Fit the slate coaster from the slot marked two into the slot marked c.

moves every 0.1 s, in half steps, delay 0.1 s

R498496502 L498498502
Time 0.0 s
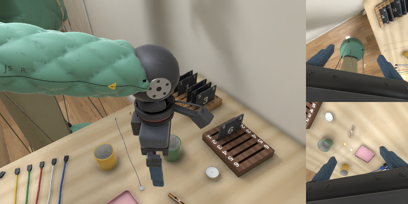C541 R492612333500600500488500401110e376508312 L486576493500600500487500401110e450429572

R502494506500502500500
R511490515500506500500
R527484531500514500500
R542480548500522502500
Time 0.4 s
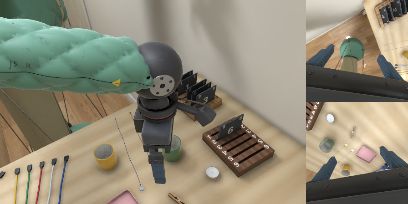C541 R495611336500600500483500401110e380505313 L486576492500600500487500401110e450429572

R559474563500530502500
R569470571502534502500
R571468575502536500500 L498498504
R571468575502538500500
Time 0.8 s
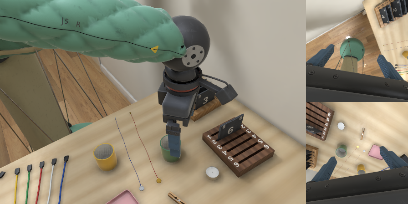C541 R508606350498600501460500408110e398493321 L487577493500600500487500401110e450429572

R569470573502536500500
R571470573502536500500
R573468575502536500500
R573468577502538502500
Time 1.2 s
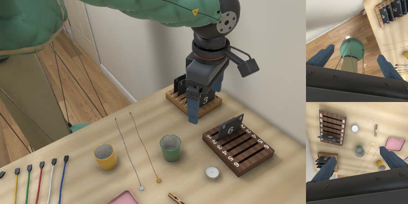C541 R523601365498600503438501422110e416485332 L486576493500600500487500401110e449429572

R571470575500536502500
R575468577500536500500
R569470571502534500500
R561472563502532500500e568516537
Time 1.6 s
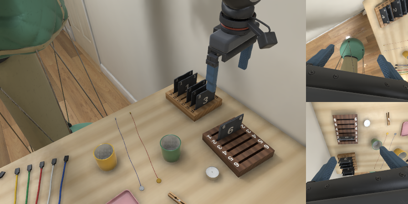C541 R538595380497600504420500440110e431480345 L487577493500600500487500401110e449429572

R548478550502526500500e555528522
R529486533500516500500e541524516
R515490519500510500500e531514515
R506492510e522510511
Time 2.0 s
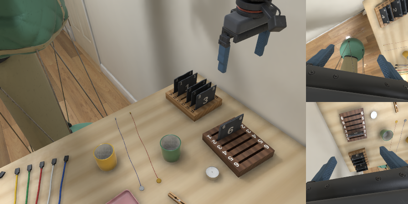C541 R545592388497600505412500453110e437481348 L486576492500600500487500401110e449428572

Re518512507
hold
hold
hold
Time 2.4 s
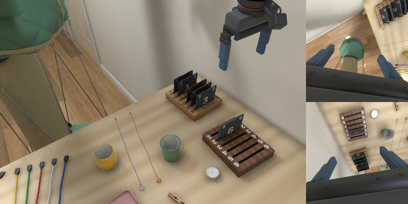C541 R546592388497600505412500452110e438481349 L486576493500600500488500401110e449428572

R496496502
R494494502
hold
hold
hold
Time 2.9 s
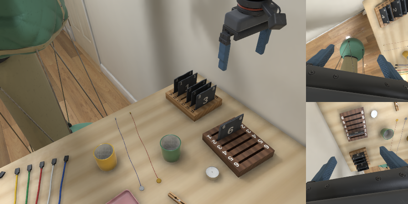C541 R545592388497600505412500452110e437481348 L486576493500600500487500401110e449428572

hold
R498502502e516516505 L498502504e516516495
R498512502e516528505 L498514502e516528495
R498524502e516540505 L498526502e516540495
R498536502e516550505 L498538502e518550495
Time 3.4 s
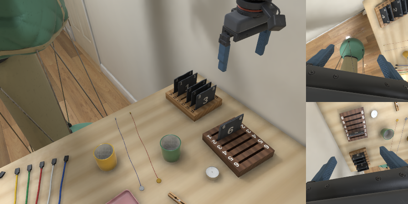C541 R545595388497600505412500452110e437484348 L486580493500600500487500401110e449432572

R498544502e518556505 L498546502e520554493
R498552504e518560505 L498554504e523558489
R498546504e518558505 L498546504e518556491
R498540502e516554505 L498540504e516554495
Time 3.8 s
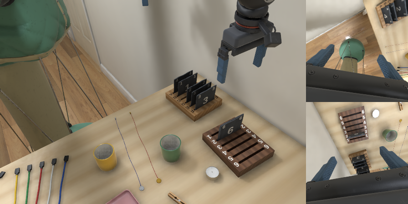C541 R545606388497600505412500452110e438494348 L486590493500600500487500401110e450441571

R498538502e514556505 L498540502e516554497
R498538502e514556505 L498540502e516556495
R498540504e516556505 L498542502e516556495
R498544502e516558505 L498544502e516556495
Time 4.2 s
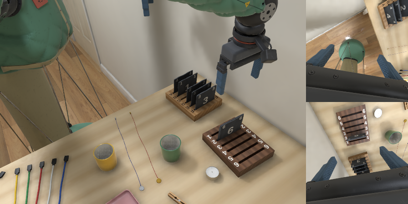C541 R545613388497600505412500452110e438503349 L486598493500600500487500401110e450450571

R498542502e516558505 L498544502e518556495
R498538502e514556503 L498538502e516554497
R498536504e514554505 L498538504e516552497
R498536502e514552505 L498538504e514552497
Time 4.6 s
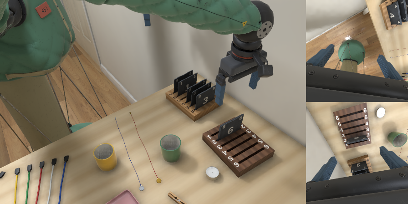C541 R545624388497600505412500452110e438512348 L486608493500600500487500401110e450459571

R498540502e514554505 L498542504e516554495
R498542502e514556505 L498542502e516556495
R498540502e514556505 L500540502e516554497
R498540502e514556505 L498542502e516556497
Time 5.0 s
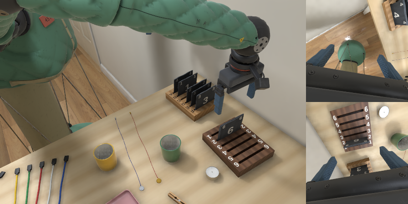C541 R545632388497600505412500452110e438521349 L486616493500600500487500401110e450468571

R498534502e512554505 L498536502e514552499
R498528504e510550504 L498530502e510550502
R498514502e510538504 L498516502e510536502
hold
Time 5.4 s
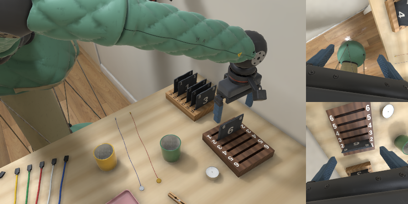C541 R545639388497600505412500452110e437529348 L486624493500600500488500401110e449476572

hold
hold
hold
hold
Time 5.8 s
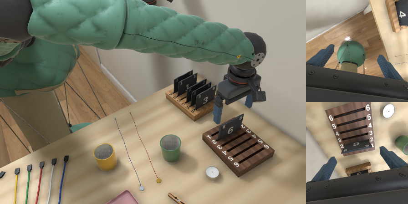C541 R545639388497600505412500452110e437529348 L486624493500600500487500401110e449476572

R500506504
R498514504
R498530504
R500546502
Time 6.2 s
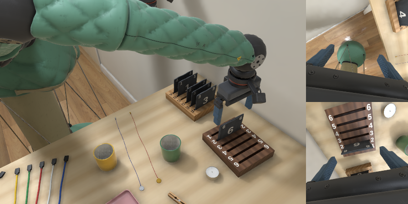C541 R545643388497600505412500452110e439530349 L486624493500600500487500401110e449476572

R500558504
R498562504
R496562506
R496554504
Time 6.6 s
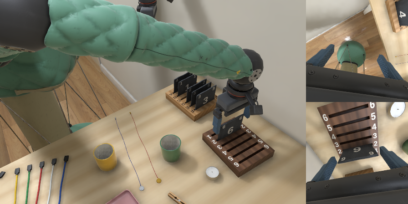C541 R545656389497600505412499452110e443535349 L486624493500600500487500401110e449476572

R498538504
R498522504
R498508504
hold
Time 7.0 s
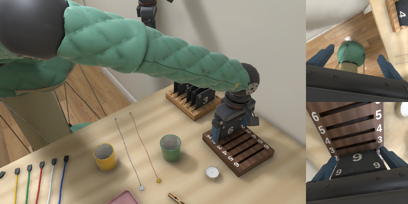C541 R545662389497600505412500452110e445538350 L486624493500600500487500401110e449476572

hold
R498496502500500500460
R498496502500500500460
R498496502500500500460
R498496502500500500460
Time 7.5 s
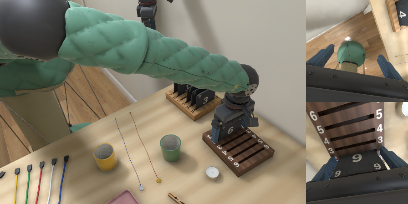C541 R545662389497600505412500452095e445538349 L486624493500600500487500401110e449476572

R498496502500500500490
R498496502500500500490
R498496502500500500490
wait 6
R500496502
hold
hold
hold
R498486502
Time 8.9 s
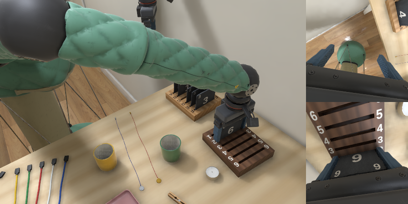C541 R545662389497600505412500452094e445538349 L486624493500600500487500401110e449476572

R498474502
R500460502500500498500
R500448500
R498430498
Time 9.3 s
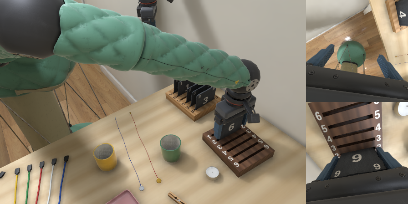C541 R545654389498600505412501452094e443535349 L486624493500600500487500401110e449476572

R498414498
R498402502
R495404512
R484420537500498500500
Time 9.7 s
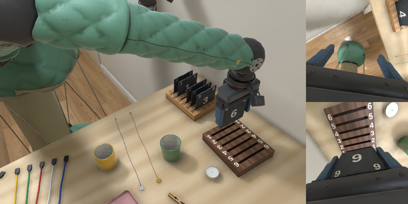C541 R545638389498600505412501452094e437528348 L486624493500600500487500401110e449476572

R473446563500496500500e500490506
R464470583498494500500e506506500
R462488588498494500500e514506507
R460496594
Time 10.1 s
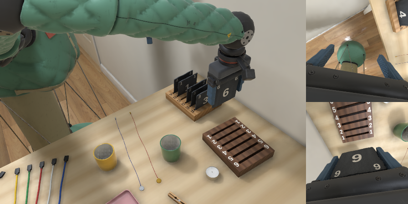C541 R537631406498600504414501449094e435525349 L486624493500600500487500401110e449476572

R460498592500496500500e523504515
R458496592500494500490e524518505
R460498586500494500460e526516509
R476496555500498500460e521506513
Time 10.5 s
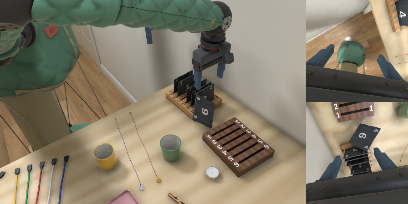C541 R530631422498600504416500446061e437524351 L486624493500600500487500401110e450476572

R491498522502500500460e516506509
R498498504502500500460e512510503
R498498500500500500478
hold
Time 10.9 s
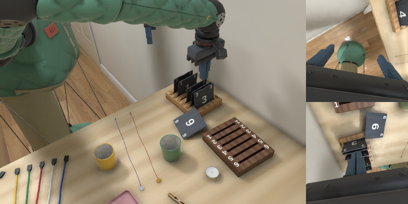C541 R529631424498600504416500446000e438524352 L486624493500600500488500401110e450476572

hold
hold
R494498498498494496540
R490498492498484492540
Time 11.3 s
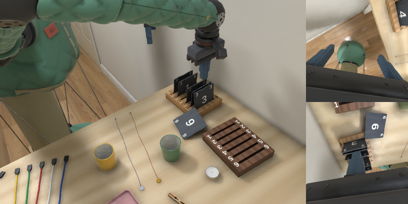C541 R529631424499600504416501445001e437524352 L486624493500600500487500401110e449476572

R481500483497470484540
R475502475495458478540
R469504471493450472540
R469506469493446470540
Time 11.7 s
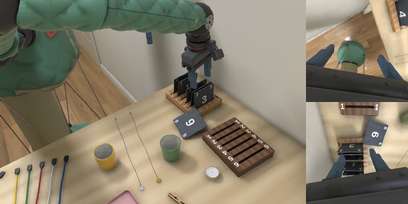C541 R524632418516599503439512421091e428525344 L486624493500600500487500401110e449476572

R469506471493444470525
R469508473493446470500e439546441
R469508473493446470500e433554439
R467510471491446470500e429562439
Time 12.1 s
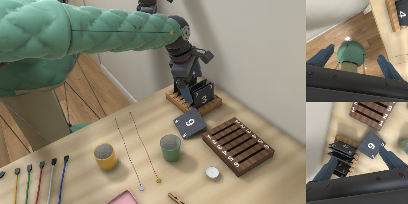C541 R518634412535593509478517404106e414533331 L486624493500600500487500401110e450476572

R467512471491446470500
R467512475493446472500
R469514477493448472500
R471512479495454474500
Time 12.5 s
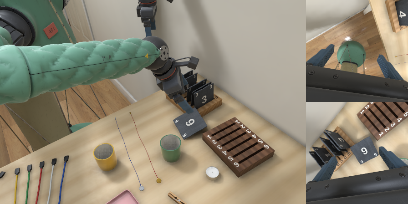C541 R512638406548585521518513403106e397547319 L486624493500600500487500401110e450476572

R477508483495464480500
R484504491497476486500
R492500498498488494500
hold
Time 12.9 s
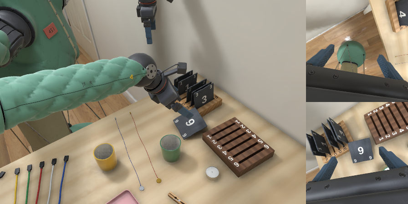C541 R509639404551582527534510406106e388555314 L486624493500600500487500401110e450476572

hold
hold
R498498502 L498498502
R498506502e508514500 L498508502e512518493
R498522502e508530500 L498524504e512534495
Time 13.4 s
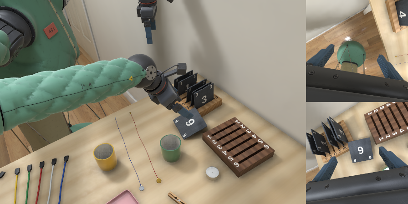C541 R509640404551582527534510406106e387556314 L486624493500600500487500401110e450477572

R498540502e510540502 L498540504e512548493
R500550502e512542503 L500550502e517554489
R500550502e512544503 L498550502e517554489
R498544502e510542502 L498544502e514552493
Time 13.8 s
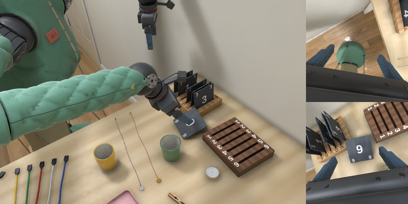C541 R509650403551582527534510406106e388565314 L486634493500600500487500401110e451486571

R498538504e508542502 L498540502e510550494
R498530504e504542502 L498532502e506548498
R498516502e504530502 L498516504e504536502
hold
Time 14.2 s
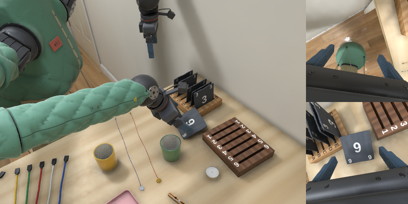C541 R509657404551582527534510406106e387573314 L486641493500600500487500401110e450494572

hold
hold
hold
R502502504
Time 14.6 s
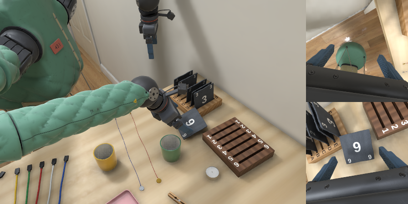C541 R509656404551582527534510406106e387573314 L486641493500600500487500401110e450494572

R504508506
R510516508
R516524511500500498500
R518526511
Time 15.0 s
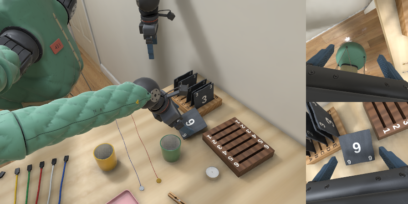C541 R511660405551582527534510406106e392572315 L486641493500600500487500401110e450494572

R516526511
R514520509
R512518509
R508512508 L498498502
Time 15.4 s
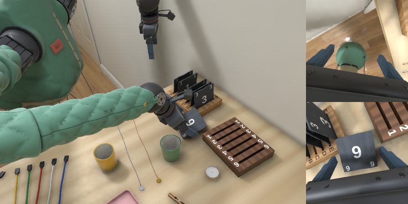C541 R515665406551581527534510406106e397571317 L486641493500600500487500401110e450494572

R504508506
R502502504
hold
hold
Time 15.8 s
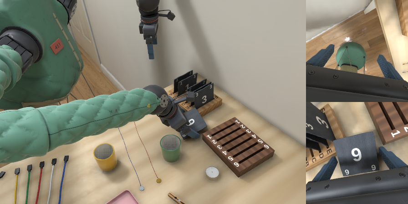C541 R516667407552581527534510406106e399571317 L486641493500600500487500401110e450494572

R498498502500502500460
R498498502500502500460
R498498502500500500460
R498496502500500500460
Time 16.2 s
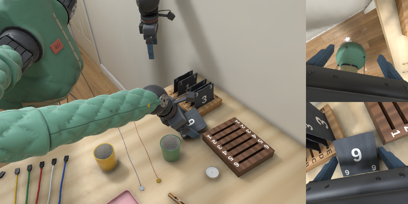C541 R516667407552581527533510406093e399571317 L486641493500600500487500401110e450494572

R498496502500500500490
R498496502500500500490
R500496502500500500490
hold
R498496504
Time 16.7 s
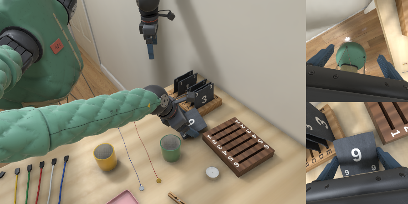C541 R516667407551581527533510406093e399571317 L486641493500600500487500401110e450494572

hold
R498496502
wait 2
R496490502
R492482500
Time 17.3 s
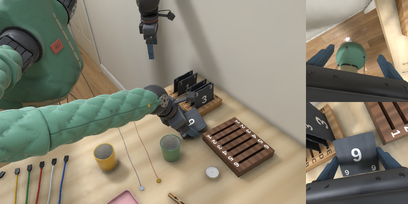C541 R516667407551581527533510406093e399571317 L486641493500600500487500401110e450494572

R488470497
R488464495498498500500
R493458488490492504500
R501458482480488507500e509468512
